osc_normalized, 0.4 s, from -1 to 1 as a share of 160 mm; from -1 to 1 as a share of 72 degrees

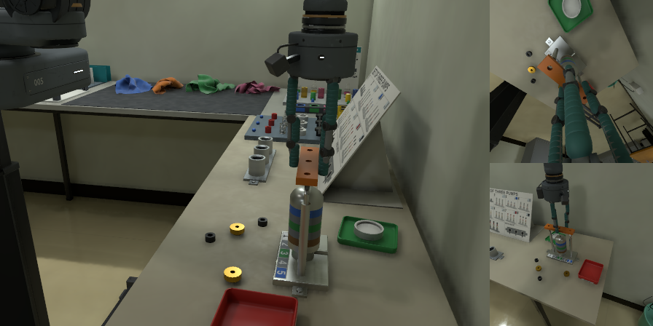R 657 -53 195, 0 0 -100, 100 0 0, 47. Base. Camera 658 -694 429, -17 92 -36, 98 18 1

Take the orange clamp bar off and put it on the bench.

[-0.253, 0.027, -0.056, 0.000, 0.000, 0.000, 0.34, 0.000, 0.000, 0.000]
